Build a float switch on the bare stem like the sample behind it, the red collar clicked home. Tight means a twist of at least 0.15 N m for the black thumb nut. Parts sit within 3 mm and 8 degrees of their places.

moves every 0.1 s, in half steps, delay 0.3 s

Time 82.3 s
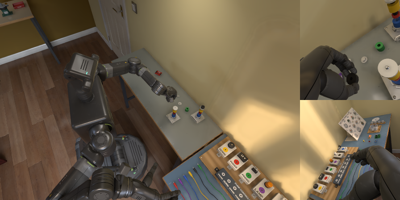C556 R513665275564554555563504422096t515488623i521606624m504606625r487607622l472604602e404681244 L535745416500600500419500441017t515470624i524439626m506437625r490458556l478458551e470711465

L514508471
hold
hold
hold
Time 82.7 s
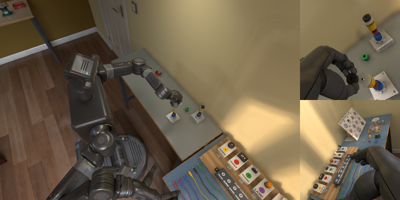C556 R513665275564554555563504422096t515488623i521606624m504606625r487607622l472604602e404681244 L540739401500600500415500447017t515470624i524439626m506437625r490457556l478458551e478703456

hold
L501506502
L503512501
L503516501
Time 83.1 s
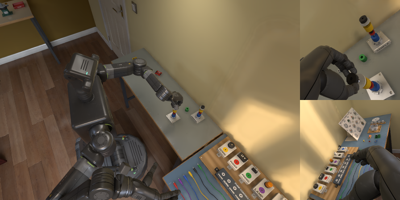C556 R513665275564554555563504422096t515488623i521606624m504606625r487607622l472604602e404681244 L541740400500600500415500447017t515470624i524439626m506437625r490457556l478458551e479703454

L501514502
L499512503
hold
hold
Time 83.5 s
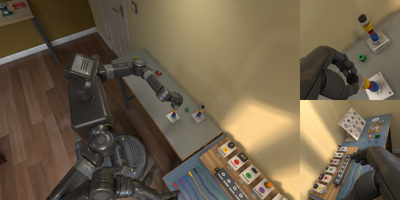C556 R513665275564554555563504422096t515488623i521606624m504606625r487607622l472604602e404681244 L541742400500600500415500447017t515470624i524439626m506437625r490457556l478458551e479704454

hold
L501502504500542500500
L501502504498584501500
L500502504498608501500t500487496i498508498m501506498e457490577
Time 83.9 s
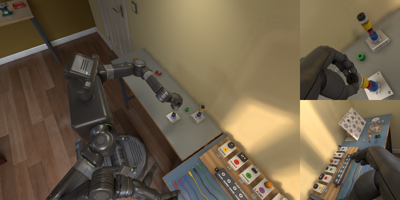C556 R513665275564554555563504422096t515488623i521606624m504606625r487607622l472604602e404681244 L541743400500600500415500447017t515470624i524439626m506437625r490457556l478458551e478705454

L500502504498610501500t500486495
L500502504499610498500
L501502502499608498500i499508497e474484538
L501502502497602499500
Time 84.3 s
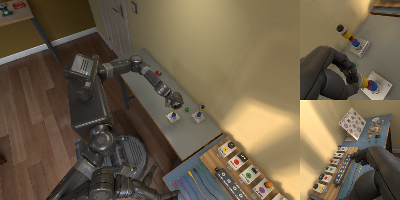C556 R512665275564554555563504422096t515488623i521606624m504606625r487607622l472604602e404681244 L541743400499600500401499489017t515470624i524439626m506437625r490457556l478458551e473704464

L501500504498596501500
L502500506498594501500
L501500504497598499500
L501500502497586499500
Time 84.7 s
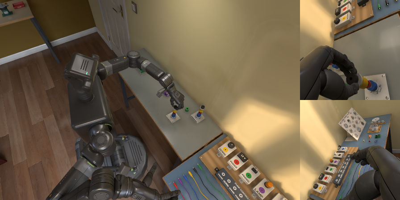C556 R513665275564554555563504422096t515488623i521606624m504606625r487607622l472604602e404681244 L541743400500600500423499564017t515470624i524440625m507437625r490457556l478458551e468701471

L501500502497552499500
L501500502499520498500
hold
hold
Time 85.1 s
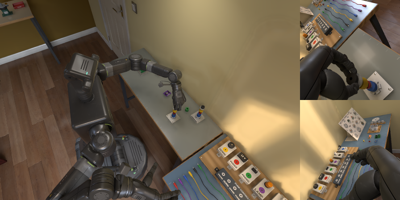C556 R513665275564554555563504422096t515488623i521606624m504606625r487607622l472604602e404681244 L541743400499600499473501596017t515470624i524439625m507437625r490457556l478458551e472703466

hold
hold
L501500502501496502500t500491498i499504499m500504499
L501500504501486502500t500499500i500501500m500501500
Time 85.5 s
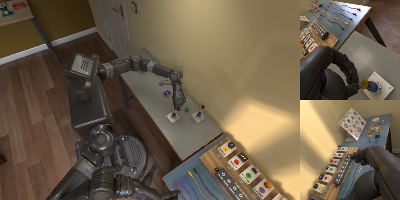C556 R513665275564554555563504422096t515488623i521606624m504606625r487607622l472604602e404681244 L541743400500600499476501597017t515470624i524439625m507437625r490457556l478458551e473703464

L501500504500456500500t500501500i500499500m500499500
L501500504500426500500t500501500i500499500m500498500e475484540
L499500503500410500500t500501500i500498500m500498500
L500498500500406500500t501502500i500497500m500498500e485492521
L502498499500404500500t501503500i500496500m500497500
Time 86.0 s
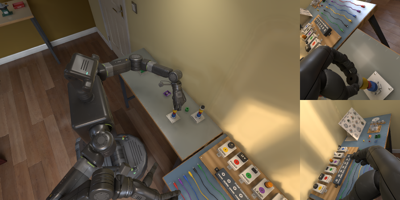C556 R513665275564554555563504422096t515488623i521606624m504606625r487607622l472604602e404681244 L541743400500600500464500593019t515472624i524439626m507436625r490457556l478458551e472703466

L503498501498402501500t500502500i500496500m500498500r500501501l500501501
L503498501500398500500t500500499i500497500r500501504l500502503
L503500501500392500500t500499500l500501503
L503498501500384500500r500503504l501501505
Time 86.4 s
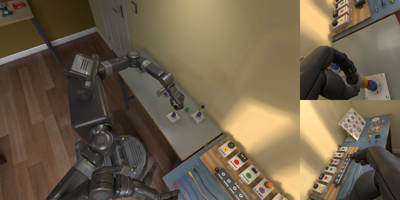C556 R512665275564554555563504422096t515488623i521606624m504606625r487607622l472604602e404681244 L541744400499600500416499555025t515474624i524435626m507433625r490457556l478458551e468701471

L503500503500378500500t500500501m499500500r500501505l501501504e549506418
L501498504501378502500r500501505l500500503e551498407
L501500504501380502500r500499503l500500502e552470402
L501498502501378504500r500500502l500500502e547444402
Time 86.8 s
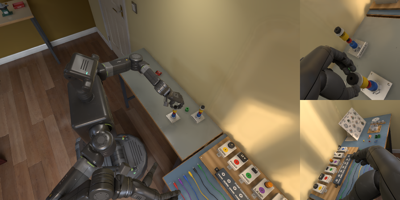C556 R513665275564554555563504422096t515488623i521606624m504606625r487607622l472604602e404681244 L541743400500600499401499485027t515474624i524432626m507432625r490459560l478460555e474702463

L500498504503378503500e542426400
L500498504503378501500r500500501e531436399
L500496504503378501500l501501501e522442397
L499496503501378502500e514448393
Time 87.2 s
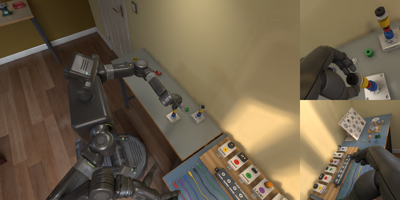C556 R513665275564554555563504422096t515488623i521606624m504606625r487607622l472604602e404681244 L541743400500600499444499417027t515474625i524432626m506431625r490460565l478460558e484698446

L501496502500406500500e506462416
L501498502499452498500
L501498504
Lt500498500i499502500m500501500
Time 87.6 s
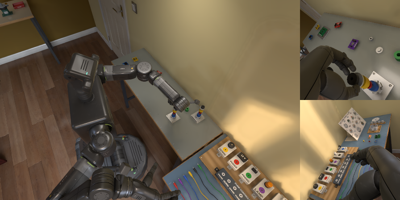C556 R513665275564554555563504422096t515488623i521606624m504606625r487607622l472604602e404681244 L541743400499600500524500403027t515474625i524432626m506431625r490460566l479461560e489686426

Lt500494500i499506500m500506500
Lt500494500i500506500m500505500
Lt500494500i500506500m500505500
Lt500495498i500502499m500501499
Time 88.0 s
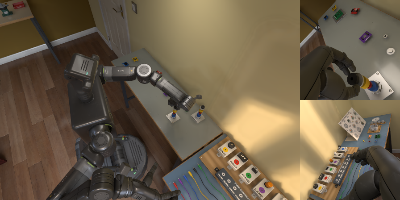C556 R513665275564554555563504422096t515488623i521606624m504606625r487607622l472604602e404681244 L541743400500600500544500410027t515474625i524433626m506432625r490460566l479461560e489684421

Lt501490497i499504498m500504498r500500498l500499498
Lt501485495i499506497m500506497r500500497l500500497
L500500504500530500500t501485495m500507497r500500497l501500497
L499500503500574500500i499507498r500500497l501500497e498492555
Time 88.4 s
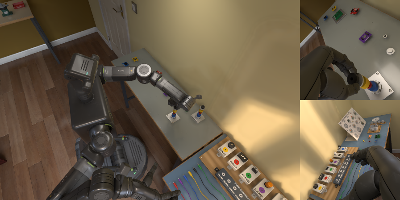C556 R513665275564554555563504422096t515488623i521606624m504606625r487607622l472604602e404681244 L541743400500600500544500410019t515471625i524437626m506436626r490460566l479461560e489684421

L499500503500608500500t501486496r500500497e491494585
L501498504498620501500r500500497l500500498e487502593
L501498504498622501500r500500497l500500498
L501500502500622500500
